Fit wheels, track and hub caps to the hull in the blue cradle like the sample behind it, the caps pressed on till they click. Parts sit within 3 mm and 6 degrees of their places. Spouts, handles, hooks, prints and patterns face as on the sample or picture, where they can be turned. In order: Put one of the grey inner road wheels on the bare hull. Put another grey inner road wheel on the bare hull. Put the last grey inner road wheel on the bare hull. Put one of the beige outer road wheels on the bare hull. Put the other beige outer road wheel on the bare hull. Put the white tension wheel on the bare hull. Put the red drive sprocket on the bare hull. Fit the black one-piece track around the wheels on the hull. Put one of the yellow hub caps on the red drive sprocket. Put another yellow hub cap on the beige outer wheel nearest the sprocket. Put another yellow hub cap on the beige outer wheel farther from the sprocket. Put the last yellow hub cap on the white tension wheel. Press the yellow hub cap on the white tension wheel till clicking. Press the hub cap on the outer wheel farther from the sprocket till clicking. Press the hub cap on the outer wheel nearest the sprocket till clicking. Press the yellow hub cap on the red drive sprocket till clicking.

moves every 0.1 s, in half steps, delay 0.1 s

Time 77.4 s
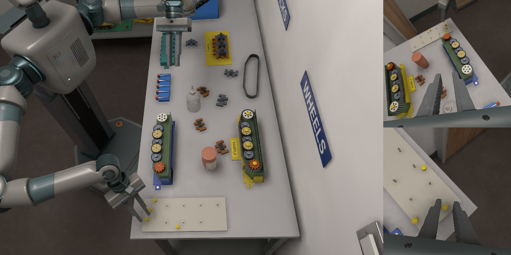C557 R443764319527590466422500437025e342697321 L477701451492575434405515529023e480706559

L608566576512492501500
L604574573512492501500
R499498503 L603580569513494500500
L603582569514494502500
L603584569514494502500
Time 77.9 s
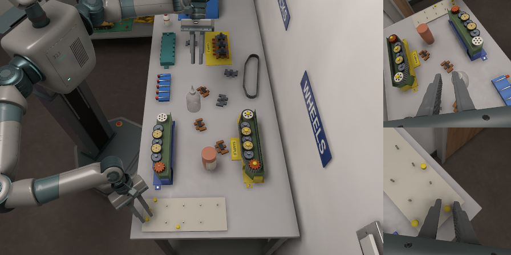C557 R443767319528590466422500437025e342698321 L497714464494579439404512526023e477710568

L603582569512492503500
L600582568512492501500
L601580570512494501500
L601582570512494501500
L601582570512494503500
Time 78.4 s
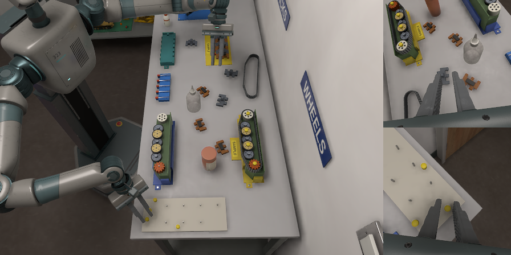C557 R444767319528590466422500437025e342698321 L519731478494584446403507523023e474713573

L600582568512492503500
L600580568514492502500
L600580568514492502500
L599580566514494502500
L593580563512494503500
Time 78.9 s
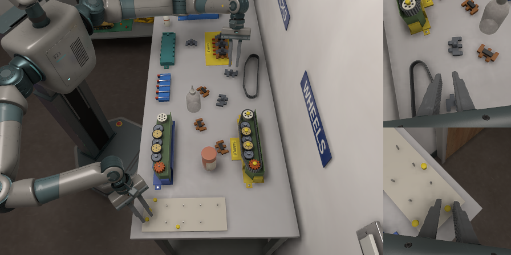C557 R444767319528590466422500437025e342698321 L540748492493588453402502519023e476714569

L577578552
L554574536509496500500
L532562521
L513548509
L503530503
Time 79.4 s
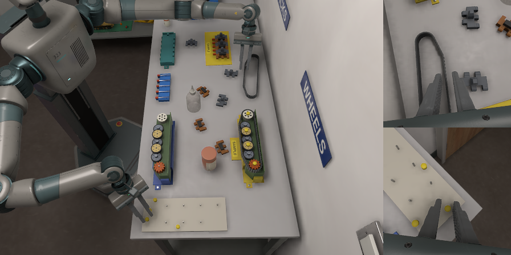C557 R444767319528590466422500437025e342698321 L553764501492590458401499516023e479713560

hold
hold
hold
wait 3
R497498499 L494496501
R497498497
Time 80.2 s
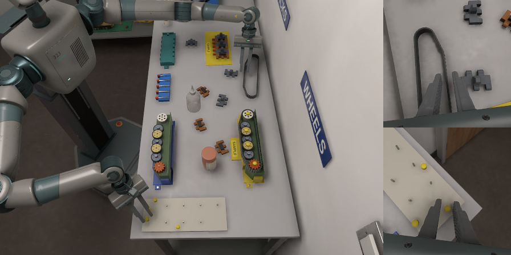C557 R444767319528590466422500437025e342698321 L554767501493591459401500516023e479714559

hold
hold
hold
L502502504
L508506507
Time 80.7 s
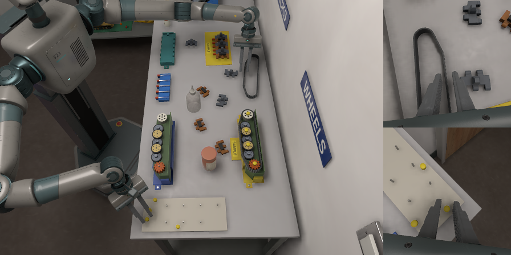C557 R443767318528590466422500437025e342698321 L553767501493591459401500516023e478715560

L508512507
L504516505499502498500
L499520503
L498522501
L496520502
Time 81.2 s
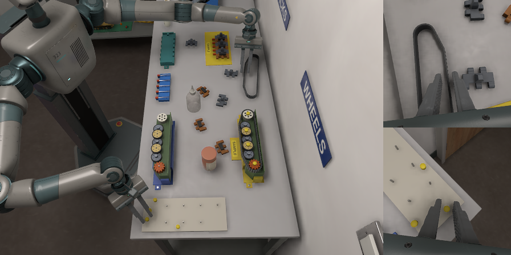C557 R443767319528590466422500437025e342698321 L555770502493591458401500517023e479716558

L496514502
L496508502
hold
hold
L497498499500500500478
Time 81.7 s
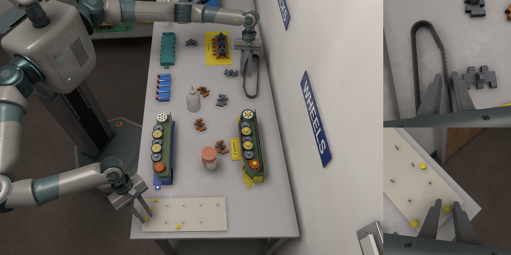C557 R443767319528590466422500437025e342698321 L555773502493591458401500517023e478716558

hold
hold
hold
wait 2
L496486502
L496472502
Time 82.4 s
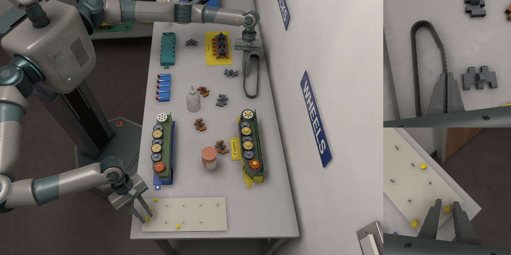C557 R443767319528590466422500437025e342698321 L555773502493591458401500517003e478716558

L498450501
L495434498
L480422485500498500500
L462416467
L438420443498498501500
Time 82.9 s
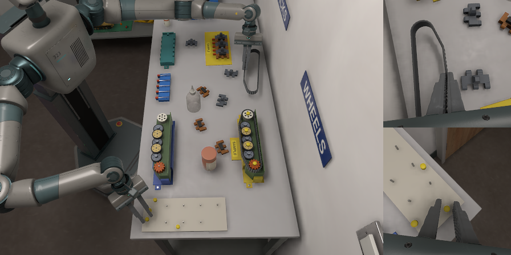C557 R443767319528590466422500437025e342698321 L553760500494591459401500516003e479712561

L422426426498498501500e495508513
L408430417498496501500
L404434412
R498498501 L403432410498496501500
L403432410
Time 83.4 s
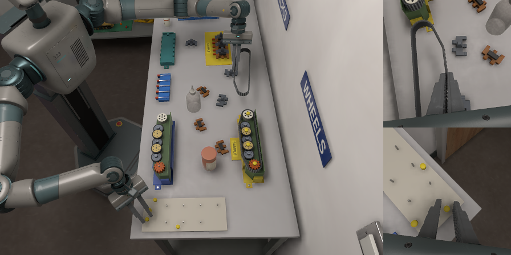C557 R443767318528590466422500437025e342698321 L538747485495591458401501514003e478713564

L402432409499496503500
L402432409
L402434409499496503500
L403434410
L403436410498496501500
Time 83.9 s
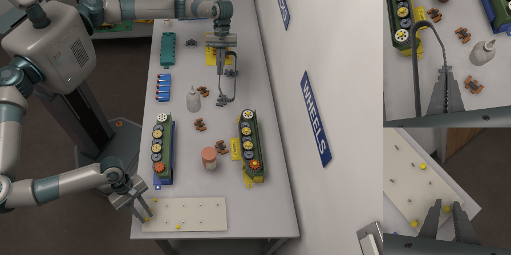C557 R443767318528590466422500437025e342698321 L516733465496591458401500511003e480711558

L401440411
L400446408500496500500
L399454406
L398464404500496500500
L395474403
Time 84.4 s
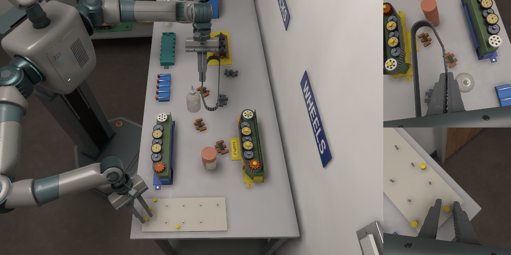C557 R443767318528590466422500437025e342698321 L498723447497591458400500508003e483708547

L394484404498496501500e504504403
L393490402e501500402
L393496402498496501500e502480413
L395498401e499474412
L395500403498496501500
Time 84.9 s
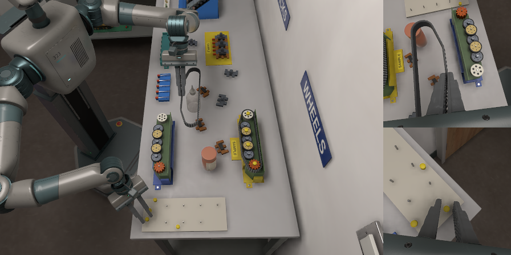C557 R443767318528590466422500437025e342698321 L477721427498591458400500505003e484706528

L394506404498496501500
L396518405
L401536409500496500500
L408558417500496500500
L418580428498496501500
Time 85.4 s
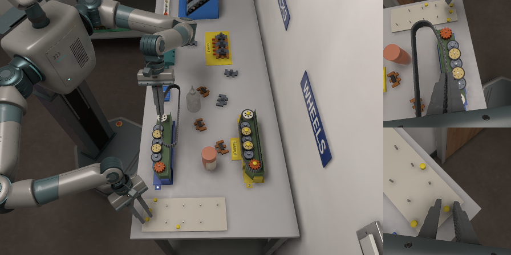C557 R443767318528590466422500437025e342698321 L456725407499591458400500502003e481703508

L430594440498496501500
L444598451
L461582468
L476560482
L489534494
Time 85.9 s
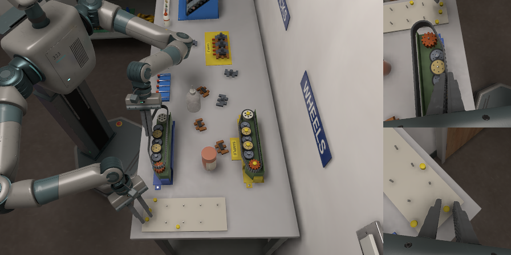C557 R443767318528590466422500437025e342698321 L444743395500591458400500500003e476714496

hold
hold
hold
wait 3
L500498504499498498500
hold
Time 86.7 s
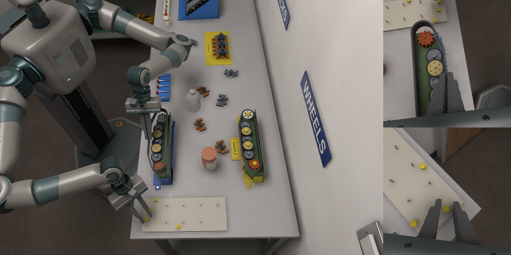C557 R443767318528590466422500437025e342698321 L443746395500591458400500500003e475717495

L500498504
L500498504500500500500
hold
hold
hold
L500508504
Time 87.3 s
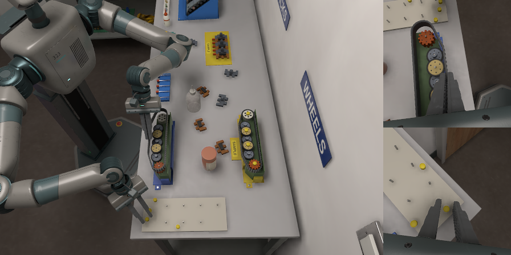C557 R443767318528590466422500437025e342698321 L444746395500591458400500500003e475717495

L502518504500502500500
L502524504
L501520502
hold
hold
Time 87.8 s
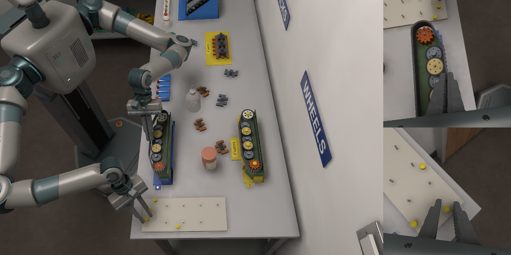C557 R443767318528590466422500437025e342698321 L444750395500591458400500501003e475719496

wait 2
L500506504
L500512504
L497518503
L499518503
L499516503
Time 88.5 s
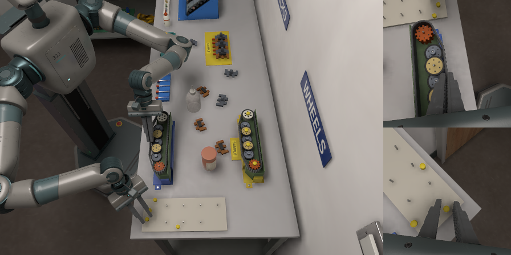C557 R443767318528590466422500437025e342698321 L444753395500591458400500500003e474721497

L499512503
hold
hold
hold
R499510503 L499500503500500500510
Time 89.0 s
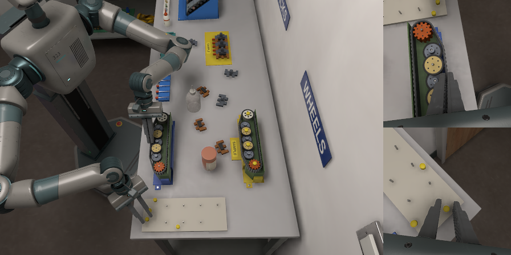C557 R443767318528590466422500437025e342698321 L444755395500591458400500501003e474722497

R498522501 L499500503500500500507
R498530501498500501500
R498528501
R499522503
R499514503
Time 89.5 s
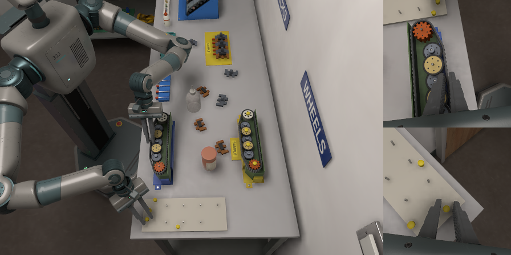C557 R443772318527590465422500437025e342700322 L444755395500591458400500500010e474722497

hold
hold
R499498503
R499498503500500500475
hold
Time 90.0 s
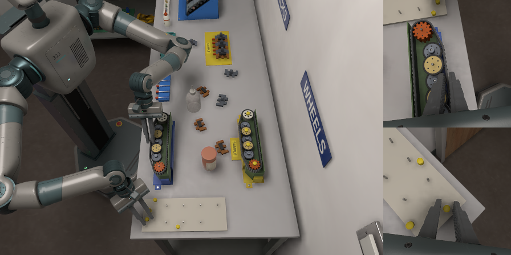C557 R443773318528590465422500437023e342701322 L444755395500591458400500501010e474722497

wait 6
R500496504
hold
hold
R499490503 L499490503
R499484503 L499482503
R499472503 L499470503
R501460506 L498460505
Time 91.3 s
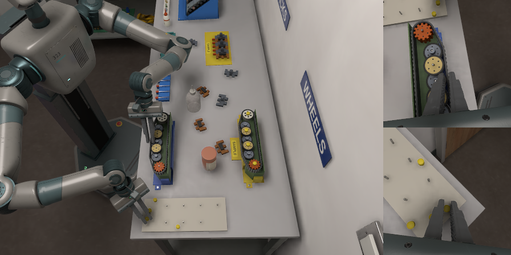C557 R443772318527590465422500437013e342701322 L444753395500591458400500500010e474721497

R505442524500494500500 L501442517
R511428548500488500500 L506430532
R520422577500478500500e523468502 L513438560
R527420600500472500500e536464506 L517458589500500500540
R532424617500468500500 L520476610501500502540
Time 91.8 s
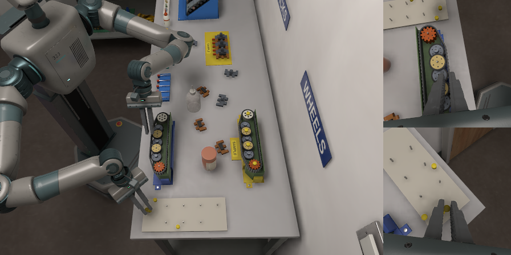C557 R445760326530590468427500432013e344696322 L445742401500591458400500500011e477715499

R532428626500468500500 L523486617501500502535
R533436628501466502500 L524488619
R533446628501464502500 L522490618
R531466624500464500500e559484519 L522490618
R529488614500466500500 L522490620
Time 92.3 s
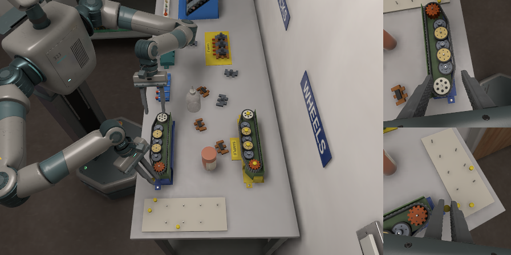C557 R453746353537590476448500415013e356690325 L450739426500591458400500500060e482715524

R521508587500474500500 L524490619500500500500
R513520556500484500500 L523492620
R506518528502492499500 L523492617
L521490616
L522492613
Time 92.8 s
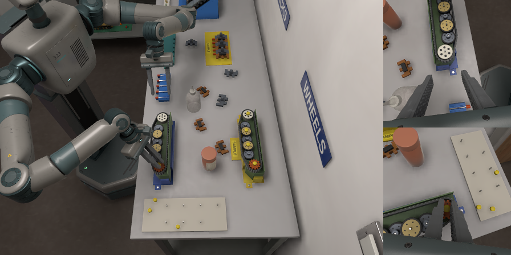C557 R456749365540590481458500409013e361691327 L455738448500590457400500500060e481714545

L520492605
L515492584
L510494559
L504496533
hold
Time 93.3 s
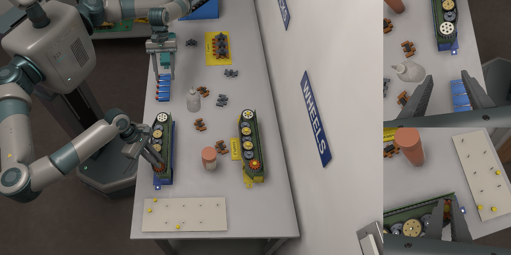C557 R456749365540590482458500409013e361691327 L459736466500590457400500500060e477712568

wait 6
R497498499 L497500499
hold
hold
hold
R496504500
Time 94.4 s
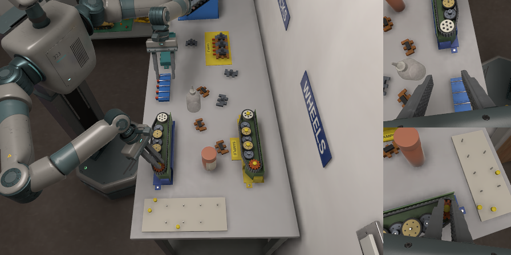C557 R456749365540590482458500409013e361691327 L459737467500591458400500500060e476712570

R496508500
R496512500
R496512502
R498508501
R498506501
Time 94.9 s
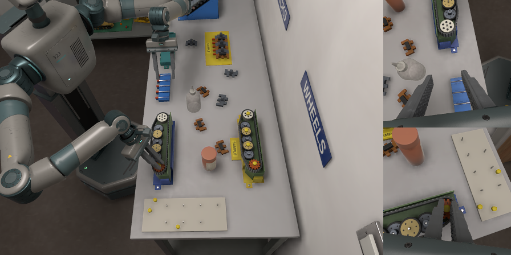C557 R456751365540590482458500409013e361692326 L459737467500591458400500500060e476712570

hold
hold
R498500501
R498502501
R498504501
R498504501500498500512
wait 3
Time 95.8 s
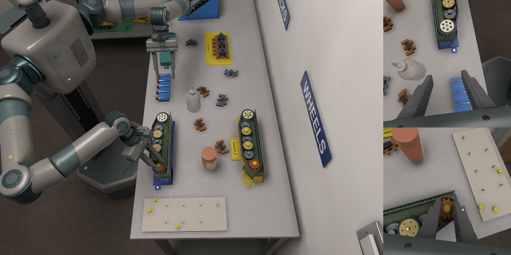C557 R456752365540590482459500409025e361693326 L459737467500591458400500500060e476712570

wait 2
R498486501
R497476497
R494462477500502500500
R487458449500504500500
R480470414500508500500e452484483
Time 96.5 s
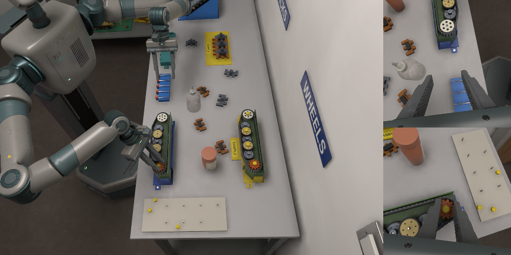C557 R456748363540590482459500409025e358691326 L459737467500591458400500500060e476712570

R474494393500508500500e441494481
R474534393500510500500
R479570406500510500500 L497498499
R482594429500510500500
R487598449
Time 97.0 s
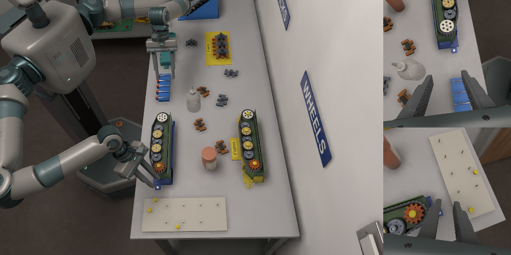C557 R452753343539590480453500412025e347694322 L459737467500591458400500500060e476712570

R490582469500504500500
R492558484
R495532494
R497514499
hold
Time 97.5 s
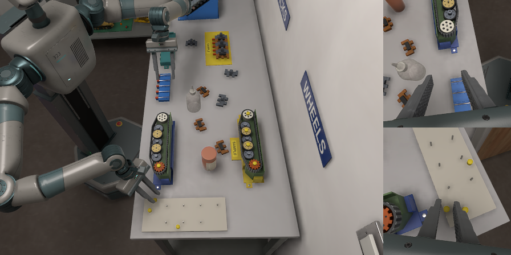C557 R450767338538590479451500413025e345700322 L459737466500591458400500500060e476712570

hold
hold
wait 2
R496510502
R496520500498502501500
R496528500e508510503
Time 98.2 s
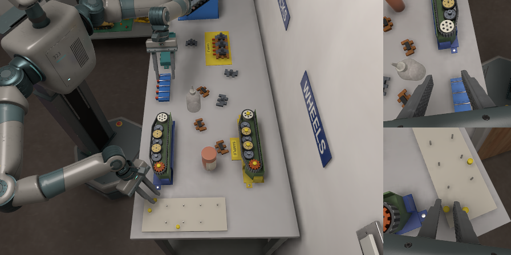C557 R450767338538590479451500413025e345700322 L459737467500591458400500500060e476712570

R498528501e508510503
R498522501500500500500e508508503
R498514501e505506502
R498506501
hold
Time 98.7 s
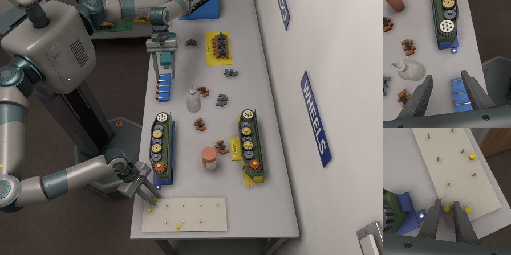C557 R450773338537590478450500413025e346702322 L459737467500591458400500500060e476712570

hold
R498498501500500500475
hold
hold
R498498501
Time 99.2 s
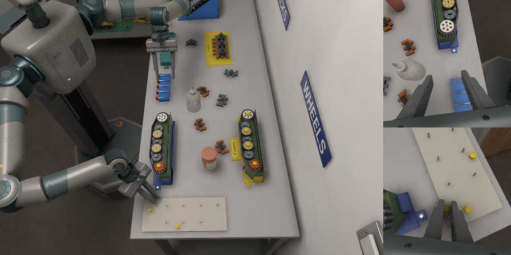C557 R450773338537590478450500413014e346702322 L459737467500591458400500500060e476712570

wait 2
R498492501
R498484501
R498470501
R499458503
R499436507500498500500
R500414513500496500500
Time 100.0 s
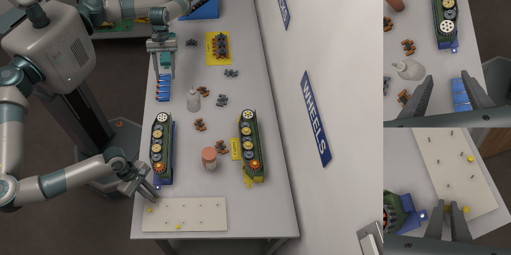C557 R450769338538590478451500413014e345700322 L459737466500591458400500500060e476712570

R499394527500492500500
R501388544500488500500e513448500
R502402572500484500500e526450503
R502426600500484500500
R503456620501486502500
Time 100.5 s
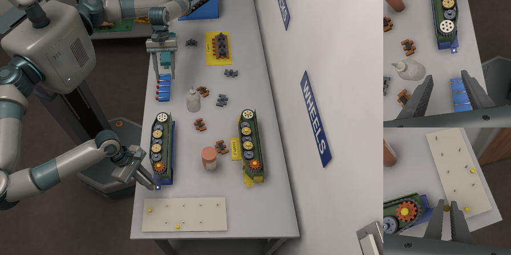C557 R451748348540590482458500409014e348690322 L459737467500591458400500500060e476712570

R503476631501486502500
R503492635501486502500
R503500635500486500500
R503504629500488500500e578500530
R501508616500490500500e573504530
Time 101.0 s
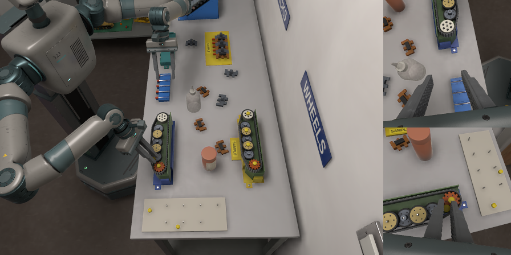C557 R452745375541590485467499406014e362689327 L459737467500591458400500500060e476712569

R500514586500492500500e557506524
R498520554e534512515
R498520525
R498518510502498499500
R497514503
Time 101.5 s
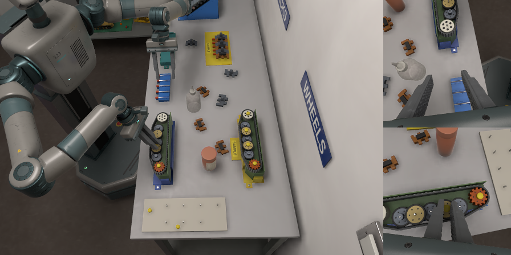C557 R452749386541590486470499405014e370690330 L459737467500591458400500500060e476712569

R498514501
hold
hold
hold
hold
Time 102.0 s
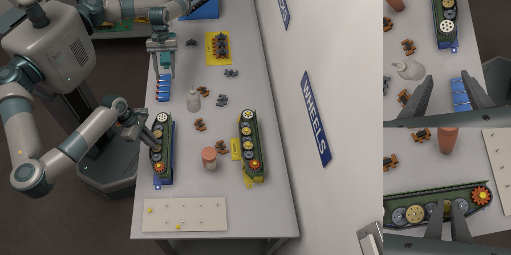C557 R452751386541590487471500404014e369692330 L459737467500591458400500500060e476712570

hold
R498500501
R498502501
hold
R498502501500500500511
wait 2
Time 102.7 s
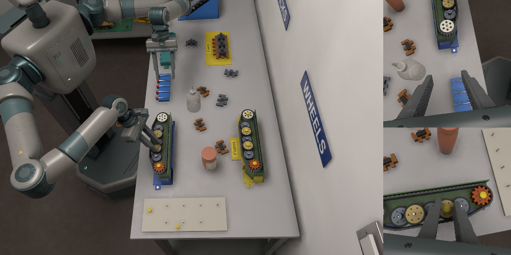C557 R452752386541590487471500404025e369692330 L459737467500591458400500500060e476712570

hold
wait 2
R498488501
R497478495
R494466472500502500500
R491460442500506500500
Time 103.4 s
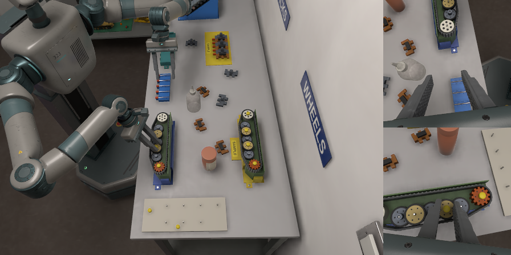C557 R452750386541590487471500404025e369691330 L459737467500591458400500500060e476712570

R487466405500508500500
R486478379500510500500e419488467
R483490363499512498500e412496468
R482498356499512498500e415498473
R482512356499512498500
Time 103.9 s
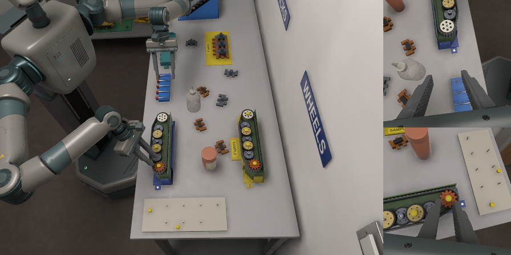C557 R450745362540590484464500407025e353689324 L459737467500591458400500500060e476712570

R483526360500512500500
R483548369500514500500
R486566379499514498500
R487582396499514498500
R488588413497512499500
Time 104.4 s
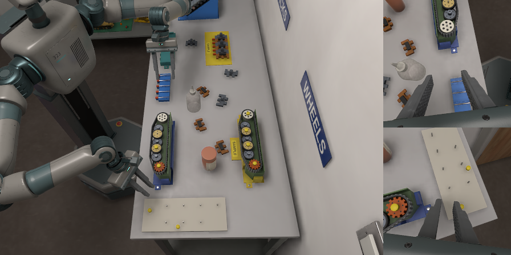C557 R447753337539590482456501410025e342692321 L459737467500591458400500500060e476712570

R490576441497508499500
R494558468e494522501
R497532488e503506501
Re507502501
R498502501
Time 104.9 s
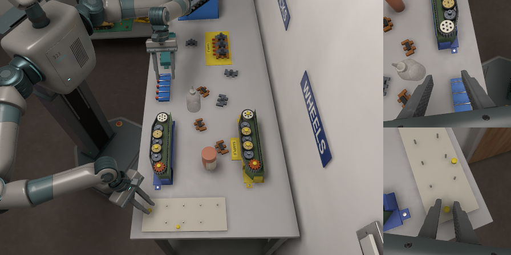C557 R446767327538590479452500412025e337698321 L459737466500591458400500500060e476712570

hold
hold
hold
R498510501
R496520500500502500500
R496530500
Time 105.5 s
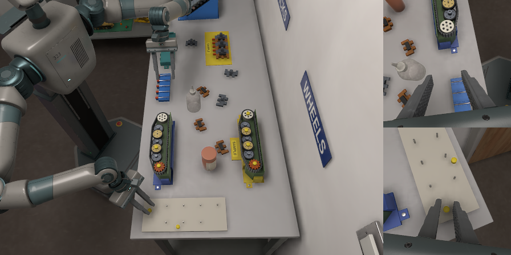C557 R446768327538590479452500412025e337699321 L459737467500591458400500500060e476712569

R496528500
R498522501
R498514501
R499508503
R499502503
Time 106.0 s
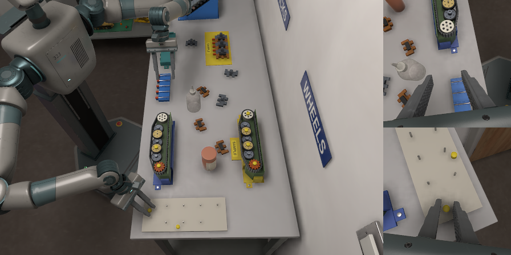C557 R445773327538590479452500413025e338701321 L459737466500591458400500500060e476712569

hold
R499498503500500500475
hold
hold
hold
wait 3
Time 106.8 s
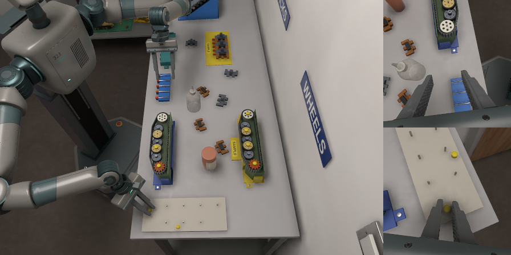C557 R445773327538590479452500413014e338701321 L459737466500591458400500500060e476712569

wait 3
R498490501
R498484501
R498470501
R499460503
R499440518500498500500
